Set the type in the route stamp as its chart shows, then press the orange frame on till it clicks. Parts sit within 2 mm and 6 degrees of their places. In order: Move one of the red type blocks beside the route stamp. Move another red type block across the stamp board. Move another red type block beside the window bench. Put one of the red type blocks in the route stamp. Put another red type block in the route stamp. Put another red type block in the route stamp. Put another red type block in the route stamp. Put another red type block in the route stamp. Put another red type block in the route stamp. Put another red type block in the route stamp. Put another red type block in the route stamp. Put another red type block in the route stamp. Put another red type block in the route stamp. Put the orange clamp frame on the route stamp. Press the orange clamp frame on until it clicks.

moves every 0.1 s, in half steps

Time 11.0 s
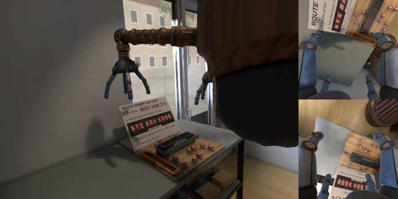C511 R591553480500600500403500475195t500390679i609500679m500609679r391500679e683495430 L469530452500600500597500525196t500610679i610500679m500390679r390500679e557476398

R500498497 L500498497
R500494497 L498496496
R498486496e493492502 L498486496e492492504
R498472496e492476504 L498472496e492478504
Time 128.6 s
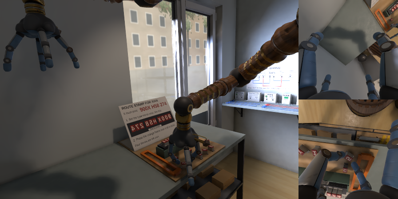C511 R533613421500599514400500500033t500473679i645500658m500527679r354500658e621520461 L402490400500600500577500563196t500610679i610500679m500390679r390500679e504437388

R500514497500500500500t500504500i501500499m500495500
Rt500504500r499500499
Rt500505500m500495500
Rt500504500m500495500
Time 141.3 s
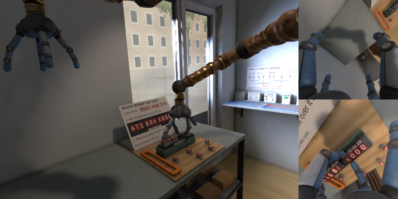C511 R541598476500600500563500422034t500473679i644500659m500527679r355500659e635482471 L402490400500600500577500563196t500610679i610500679m500390679r390500679e504436388

R520472497500534500500i502500499r499500499e516486499
R531484499500554500500
R541494499500572500500
R546500495498582499500e539514492
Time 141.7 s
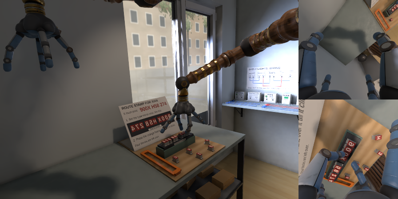C511 R547595476499600500528500404035t500472679i646500657m500527679r354500658e642480470 L402490400500600500577500563196t500610679i610500679m500390679r390500679e504437388

R548502497498584499500e540514490
R548504497501582498500e541518489
R547508498501582498500e540522488
R545512497500584500500e541524486
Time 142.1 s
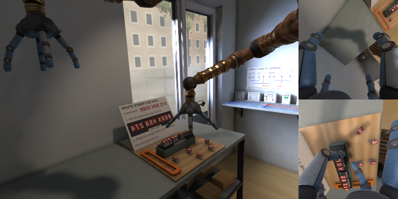C511 R557596476500600500466500406035t500472679i646500658m500527679r354500658e653483467 L402490400500600500577500563196t500610679i610500679m500390679r390500679e504437387

R547514498500584500500e541530483
R548514499498584499500e542530482
R547512498498584499500e540530480
R547514498501582498500e539530479
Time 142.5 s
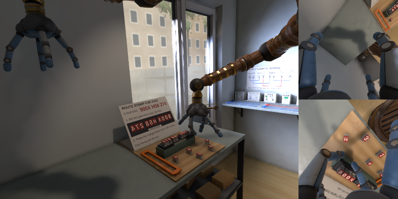C511 R568599477500600500416500446035t500472679i646500658m500527679r354500658e664489463 L402490400500600500577500563196t500610679i610500679m500390679r390500679e504437387

R546514500501582498500
R544516499500580500500
R542518497500578500500
R534522498500562500500e524534478
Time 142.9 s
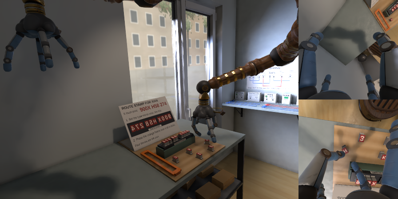C511 R578603477500600500400500505035t500472679i646500658m500527679r354500658e674497456 L402490400500600500577500563196t500610679i610500679m500390679r390500679e504437387

R521528499500540500500
R511522499501520498500
R502510497
hold
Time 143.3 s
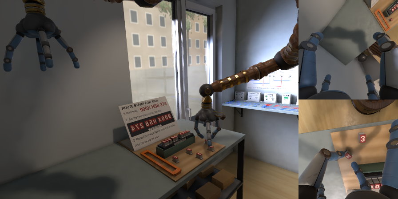C511 R581608477500600500403500524035t500472679i646500658m500527679r354500658e676501454 L402490400500600500577500563196t500610679i610500679m500390679r390500679e504437387

hold
hold
R502512497500500500500
R501526498500502500500t500501499m500498499
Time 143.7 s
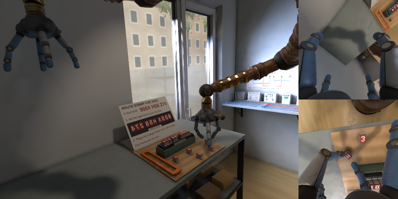C511 R581609477500600500403500524035t500472679i646500658m500527679r354500658e676501454 L402490400500600500577500563196t500610679i610500679m500390679r390500679e504437387

R500530497t500502500m500499500
R498522496t500503500m500496500
R500512497t500504500m500495500
Rt500505500m500494500
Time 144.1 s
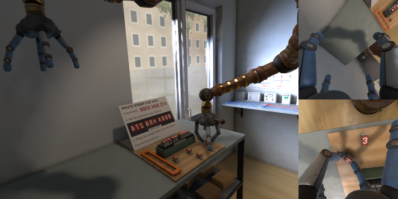C511 R581615477500600500403500525029t500475679i646500658m500524679r354500658e675505453 L402490400500600500577500563196t500610679i610500679m500390679r390500679e504437387

Rt500505500m500494499
Rt500505500m500494499
R500498497t500501499i499500501m500497498r501500501
R498496496500498500500i497500502m500497498r503500503
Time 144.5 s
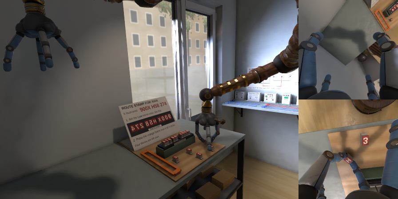C511 R581614477500600500403500525022t500479680i646500658m500521680r354500658e675505453 L402490400500600500577500563196t500610679i610500679m500390679r390500679e504437387

R492480497500490500500r505500504
R485462496500476500500i497500503r503500503
R470456492500452500500i497500503m500498499e471460528
R456460489500430500500r502500502e454452537
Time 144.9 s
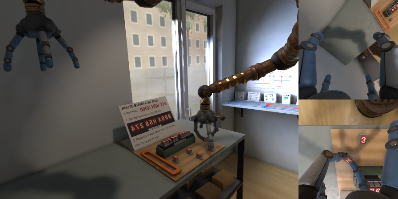C511 R578608477500600500400500505023t500478679i643500661m500521679r358500661e673499456 L402490400500600500577500563196t500610679i610500679m500390679r390500679e504437387

R446464489500416500500t500502499i499500500r501500500e442454539
R445466490500412500500e440458535
R446466489500412500500e441462531
R446468489499410502500e441464528
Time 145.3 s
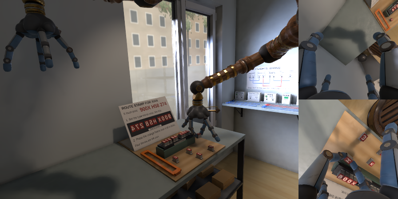C511 R566601475500600500418501443023t500478679i637500665m500521679r363500666e661489464 L402490400500600500577500563196t500610679i610500679m500390679r390500679e504437387

R444468487499410502500e440466525
R444468487500412500500e440468522
R443470489500412500500e440472519
R442472491500412500500e439478516
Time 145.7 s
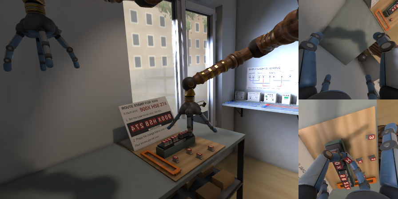C511 R553595473500600500473500404023t500478679i636500666m500521679r364500666e648481469 L402490400500600500577500563196t500610679i610500679m500390679r390500679e504437387

R442476491499412502500e436480514
R441482495500412503500e436486511
R442490496502416501500e440494509
R447496497502424501500e437500507
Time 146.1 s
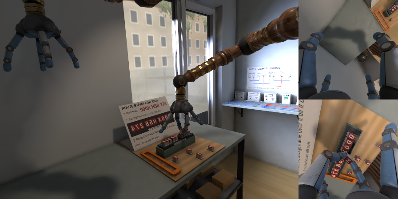C511 R540591472500600500538500407023t500478679i636500666m500521679r364500666e636477471 L402490400500600500577500563196t500610679i610500679m500390679r390500679e504437388

R462508496500446500500
R480520497500470500500
R492532497502486501500
R498532499
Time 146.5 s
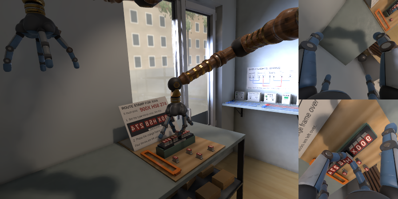C511 R535596472500600500562500422023t500478679i636500666m500521679r364500666e629480472 L402490400500600500577500563196t500610679i610500679m500390679r390500679e504436388

R501520496
hold
hold
hold
